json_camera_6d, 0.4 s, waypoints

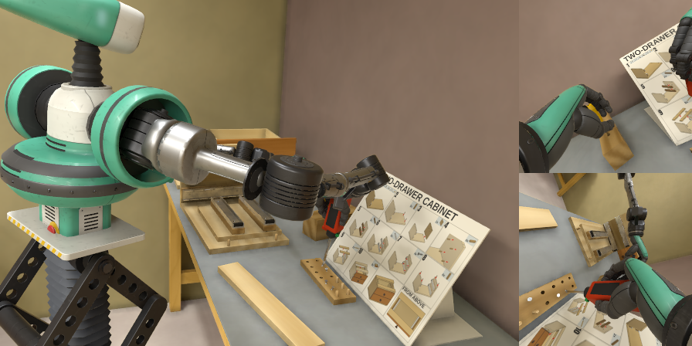R 190 114 1267, 12 75 65, -72 -38 58, 36, tips 14 19 124, 20 69 125, 4 70 125, -14 70 121, -29 65 109. L 148 44 1449, 55 80 25, -81 58 -7, 12, tips 16 -33 125, 24 -61 125, 7 -60 125, -10 -40 66, -21 -39 60. Base. Camera 646, 5 -95 -30
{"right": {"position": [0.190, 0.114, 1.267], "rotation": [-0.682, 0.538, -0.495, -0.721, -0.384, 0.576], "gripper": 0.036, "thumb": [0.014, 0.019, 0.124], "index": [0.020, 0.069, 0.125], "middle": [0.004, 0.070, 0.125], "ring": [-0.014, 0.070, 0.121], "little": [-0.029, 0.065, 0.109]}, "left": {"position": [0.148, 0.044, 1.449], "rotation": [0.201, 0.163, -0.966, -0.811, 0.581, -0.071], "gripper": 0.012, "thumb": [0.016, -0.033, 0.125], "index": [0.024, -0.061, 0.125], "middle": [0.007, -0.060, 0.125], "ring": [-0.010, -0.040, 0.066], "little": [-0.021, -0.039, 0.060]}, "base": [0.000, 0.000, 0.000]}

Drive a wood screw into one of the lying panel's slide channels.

{"right": {"position": [0.190, 0.117, 1.269], "rotation": [-0.682, 0.537, -0.497, -0.722, -0.385, 0.575], "gripper": 0.021, "thumb": [0.016, 0.063, 0.106], "index": [0.020, 0.044, 0.116], "middle": [0.005, 0.055, 0.119], "ring": [-0.013, 0.065, 0.120], "little": [-0.028, 0.065, 0.109]}, "left": {"position": [0.148, 0.044, 1.450], "rotation": [0.201, 0.163, -0.966, -0.811, 0.580, -0.071], "gripper": 0.012, "thumb": [0.015, -0.033, 0.125], "index": [0.024, -0.060, 0.126], "middle": [0.007, -0.060, 0.125], "ring": [-0.010, -0.040, 0.065], "little": [-0.021, -0.039, 0.060]}, "base": [0.000, 0.001, 0.000]}
